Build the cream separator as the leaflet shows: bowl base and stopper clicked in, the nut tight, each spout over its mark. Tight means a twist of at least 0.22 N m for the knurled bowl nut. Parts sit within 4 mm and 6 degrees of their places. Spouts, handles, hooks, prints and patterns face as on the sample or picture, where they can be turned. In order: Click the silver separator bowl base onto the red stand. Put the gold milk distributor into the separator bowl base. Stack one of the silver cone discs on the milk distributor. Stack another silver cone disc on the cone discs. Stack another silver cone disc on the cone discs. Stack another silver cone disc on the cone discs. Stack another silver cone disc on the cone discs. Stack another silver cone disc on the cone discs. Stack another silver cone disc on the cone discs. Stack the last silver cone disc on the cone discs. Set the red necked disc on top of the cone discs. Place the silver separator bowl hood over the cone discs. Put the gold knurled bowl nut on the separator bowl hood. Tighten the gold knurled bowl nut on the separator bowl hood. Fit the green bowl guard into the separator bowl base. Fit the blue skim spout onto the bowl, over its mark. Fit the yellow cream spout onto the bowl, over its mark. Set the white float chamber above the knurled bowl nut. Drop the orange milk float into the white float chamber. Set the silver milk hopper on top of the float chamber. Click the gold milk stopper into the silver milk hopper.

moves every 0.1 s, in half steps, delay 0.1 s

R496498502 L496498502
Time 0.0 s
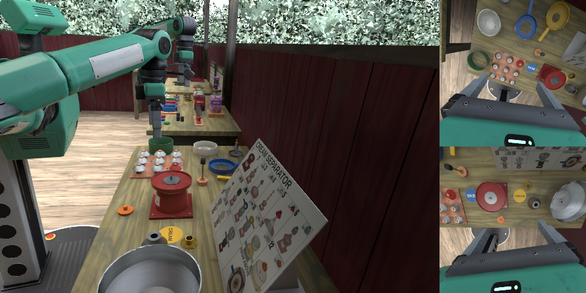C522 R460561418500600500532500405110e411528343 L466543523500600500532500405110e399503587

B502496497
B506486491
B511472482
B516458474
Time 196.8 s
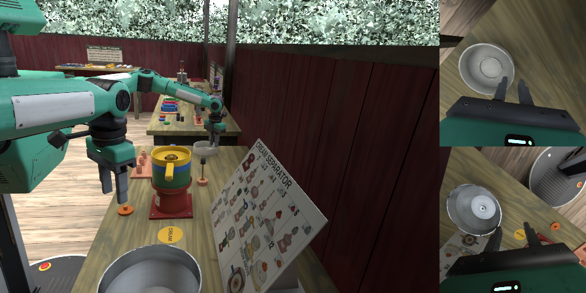C522 R447585373500600500420500561048e416523286 L500627563499600500576500434024e410549571

L502544499
L497536499
L497522499
hold
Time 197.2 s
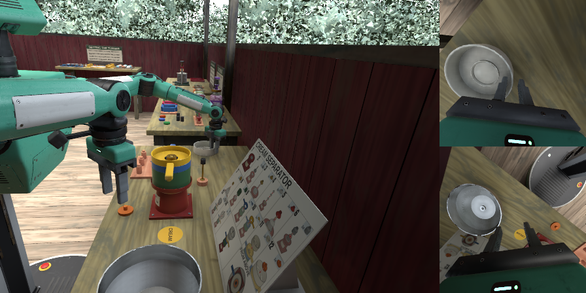C522 R447585373500600500420500561048e416523286 L500635563499600500576500435024e411553571

hold
hold
L498498501499500498476
hold
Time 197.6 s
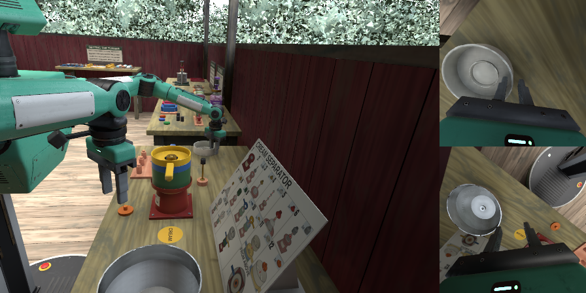C522 R447585373500600500420500561048e416523286 L500635563500600500576500435004e411553571

L497498499
hold
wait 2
L499486498501500502506
L497472495
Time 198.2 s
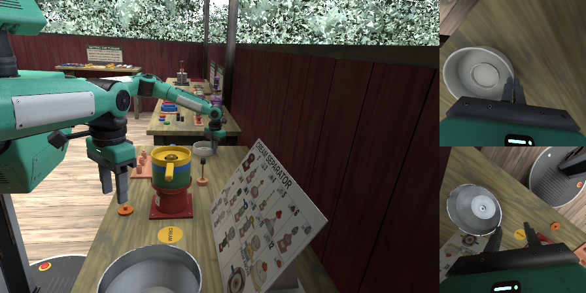C522 R447585373500600500420500561048e416523286 L500635563500600499576499435004e411553571

L496452478
L493438459e501468497
L491424437502500499500e500456496
L490418422
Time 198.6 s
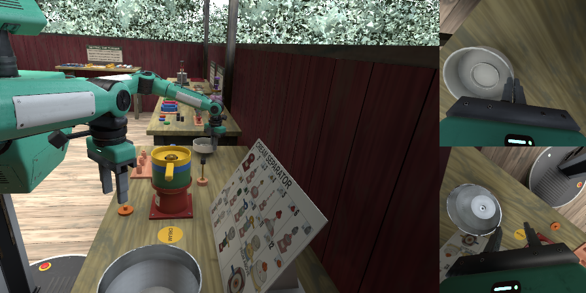C522 R447585373500600500420500561048e416523286 L499623555500600500576500435004e410547571

L488420412
L486424409
L485428407
L484430405e518462478
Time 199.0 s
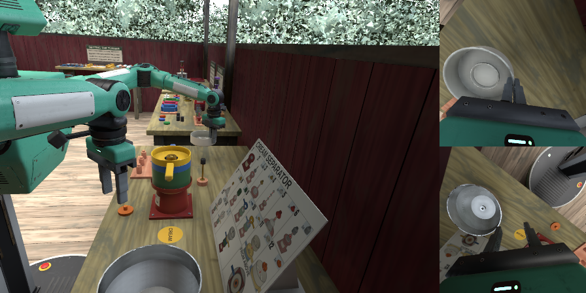C522 R447585373500600500420500561048e416523286 L497610539501600500576500435004e410539570

L483434403e521462474
L482436402e523462471
L482440402e527470469
L483444399e529468463
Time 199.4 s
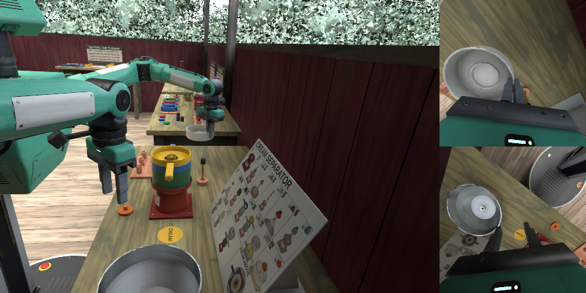C522 R447585373500600500420500561048e416523286 L494595517500600500576500435004e414532565

L482448397e531470460
L480450396e531470458
L480452396e532468453
L479458394e534470447
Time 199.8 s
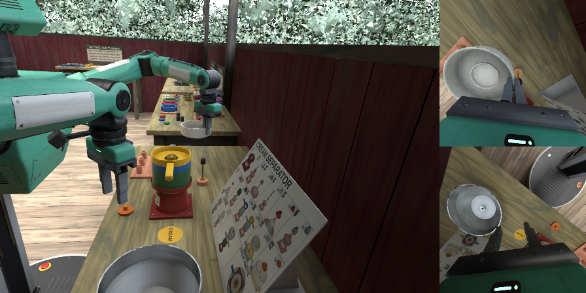C522 R447585373500600500420500561048e416523286 L490585495500600500576500435004e420525556

L478464393e538472441
L477468391e537474439
L476472389e536476438
L475476392e536480433
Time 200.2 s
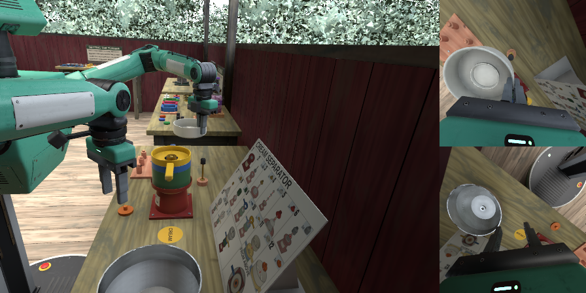C522 R448585373500600500420500561048e416523286 L486579472500600500576500435004e427519544

L474480390e534482429
L474488390e533484423
L474496390e534488421
L474502394e531494422
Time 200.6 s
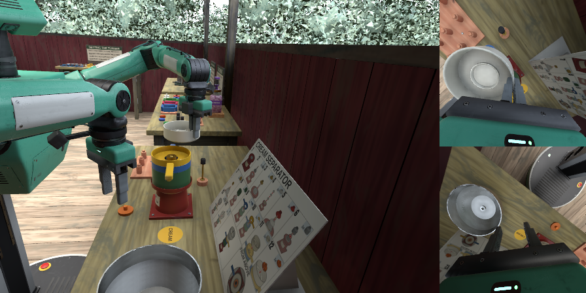C522 R447585373500600500420500561048e416523286 L482577452500600500576500435004e434515529

L477506418e524500437
L482510442e518504455
L489508470e512504474
L493506486
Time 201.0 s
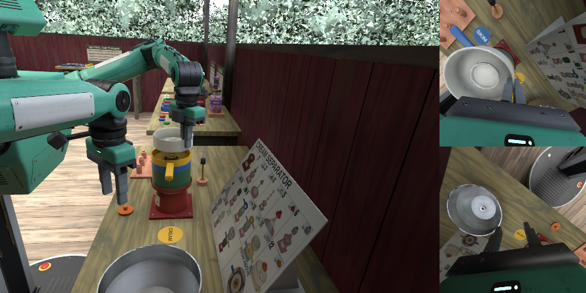C522 R448585373500600500420500561048e416522286 L478578435500600500576500435004e438515519

L496502496
hold
hold
hold
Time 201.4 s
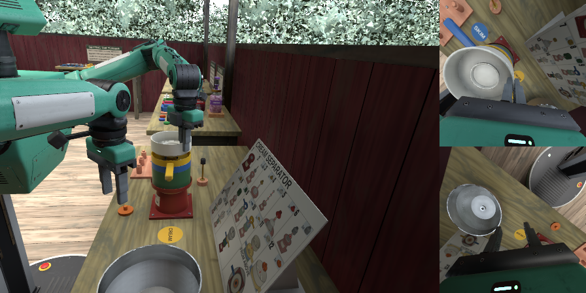C522 R448585373500600500420500561048e416522286 L478579434500600500576500435004e438515518

hold
hold
L497498504
L498498505
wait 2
L496496502
hold
L496502502
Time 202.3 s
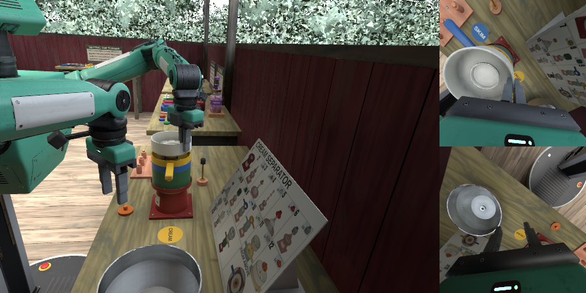C522 R448585373500600500420500561048e416523286 L478579435500600500576500435004e438515518

L496508502
L496514502
L496514502
L496512502
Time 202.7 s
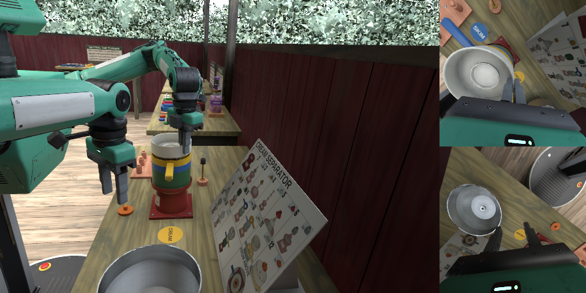C522 R448585373500600500420500561048e416523286 L478582434500600500576500435004e439516518

L496508502
L496504502
hold
hold
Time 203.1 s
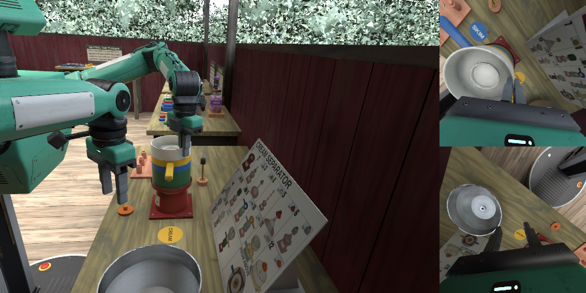C522 R447585373500600500420500561048e416522286 L478584434500600500576500435004e439517519

L499498503500500500520
hold
hold
hold
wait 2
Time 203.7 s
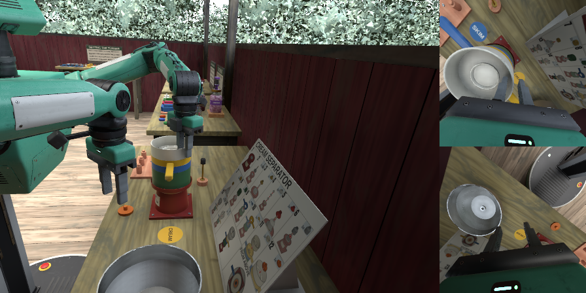C522 R447585373500600500420500561048e416523286 L478584435500600500576500435024e439517519

R490504512500500500496 L496484502
R481512525500498500500 L496468502
R470520548499496498496 L497458504
R461526571499496498500 L495456512
R455530589500492500496e571452581 L489460537e480480528
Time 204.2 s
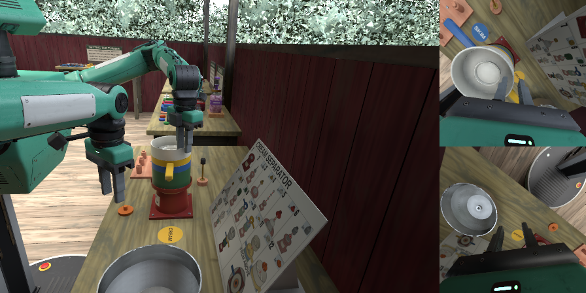C522 R442589381500600500419500559040e423518292 L477577435500600500576500434024e438514519

R455530598500488500500e577450598 L481468565e471482554
R459526603500488500496e579456610 L473478589e463492579
R463524605502488499500e580466621 L468482603e456500591
R468526607502486499500e575474628 L466488613e450504596
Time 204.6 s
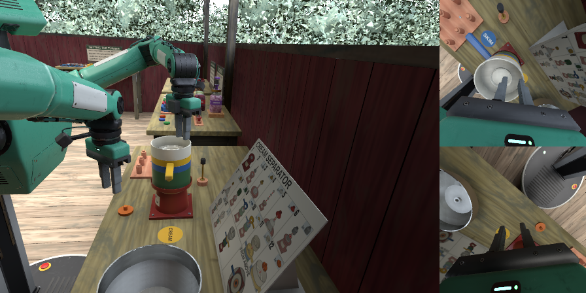C522 R434595402500600499415500552032e440508315 L473572452500600500576500434024e430512534

R474530605502486499500e568486634 L466490613e444508595
R479540602500488500500e562502634 L466490613e442514594
R485552597500488500500e557516628 L466492611e436518587
R492570582503486501500e551534616 L466494611e432520583
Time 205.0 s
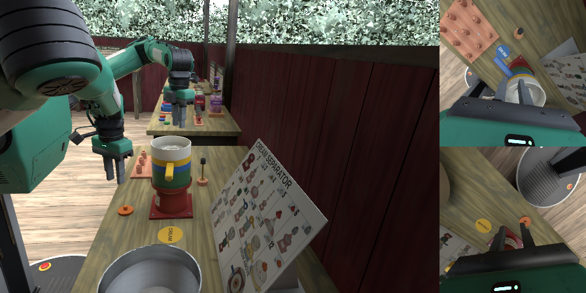C522 R430602420500600499411501545032e453507344 L467570472500600500575499434024e416514554

R496584564502488499500 L467496608e429522578
R500592540502490499500 L467498608
R501592524502492499500 L467498608
R501572511 L467498605
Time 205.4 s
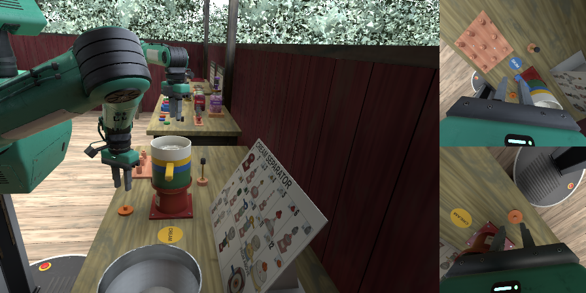C522 R429620432500600500407500537032e461518361 L460570496500600500576499434024e400520570

R501548502 L467500601e425532555
R499526498 L474502582e438528542
R499514498 L480504559e457520526
R501506497500498500500 L489506532
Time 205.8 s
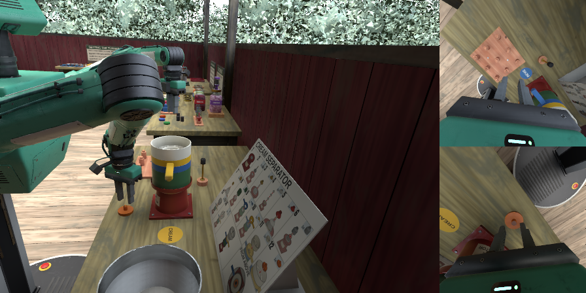C522 R429629433500600500407500536032e463523364 L454571515501600499576499434024e387526580

L495504516
hold
L498500501
hold
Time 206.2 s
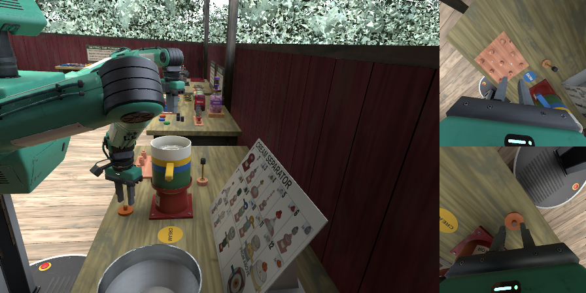C522 R429630433500600500406500535032e463523364 L454572519500600500576500434024e385527581

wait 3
R498500496 L497496495
L498496492
R498500496
R498498496 L500498496
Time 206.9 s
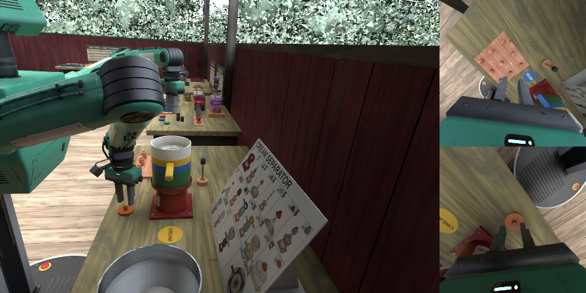C522 R429630433500600500406500535032e463523364 L454572518500600500576500434024e385527580

hold
R499498498
R499500498
R496508500
R492516502
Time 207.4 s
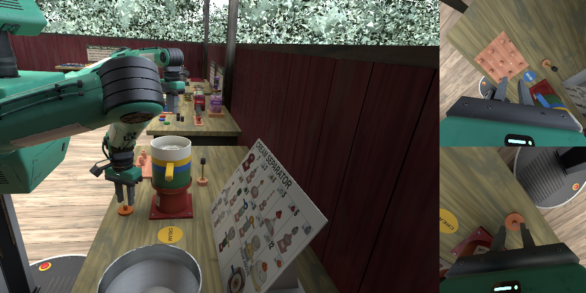C522 R429631433500600500406500535032e463524364 L454572518500600500576500435024e385527580

R492522502
R496524500
R497520499
R497514499
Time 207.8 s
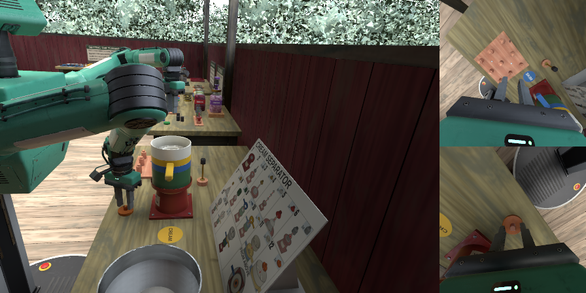C522 R428635433500600500406500535032e464527366 L454572518500600500576500435024e385527580

hold
hold
hold
R499498498500500500479
Re499496503
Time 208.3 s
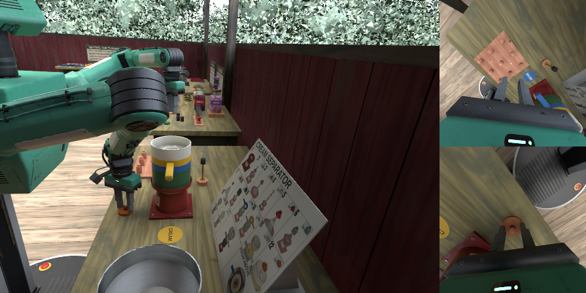C522 R428636434500600500406500535032e465528367 L454572518500600500576500435024e385527580

hold
hold
hold
hold
R499484498
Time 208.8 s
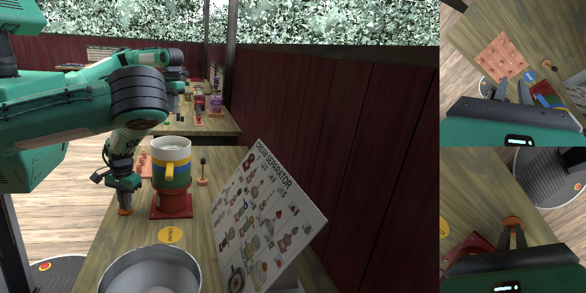C522 R428636434500600500406500535012e464527367 L454572518500600500576500435024e385527580

R499464498
R499432498
R499406498e475438468
R500388500e469430460
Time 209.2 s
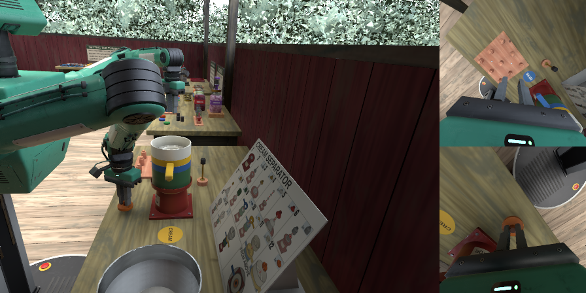C522 R428627434500600500406500535012e461519363 L454572518500600500576500435024e385527580

R503384501e467436456
R507380501e467444452
R512382501e466450454
R517382503e468458458
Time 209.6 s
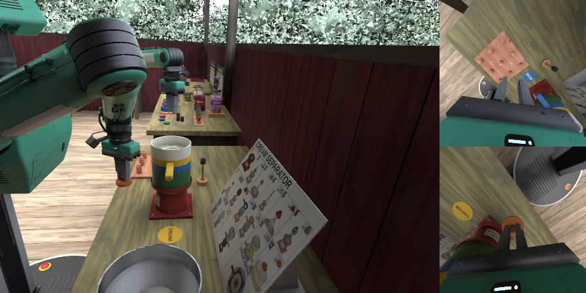C522 R430602434500600500406500535012e454506353 L454572518500600500576500435024e385527580

R522386505e471464463
R533388508e475470472
R546396513e482478482
R565412519e492490493
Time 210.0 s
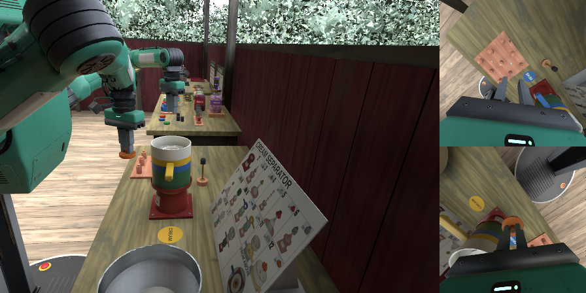C522 R437577436500600500406500535012e448499347 L454572518500600500576500435024e385527580

R583432524e503502505
R598464527e514514520
R603494527e523524529
R584512521500500500500e522526527
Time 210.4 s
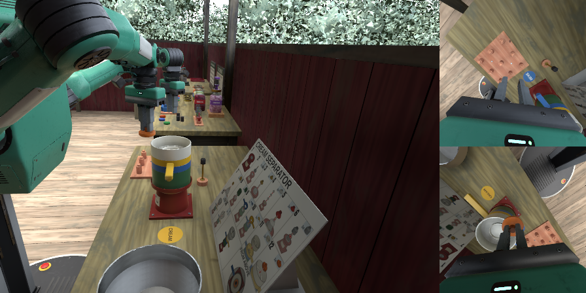C522 R454568441500600500406500535012e450501350 L454572518500600500576500435024e385527580

R559518515
R532518506
R515514504
R504506500
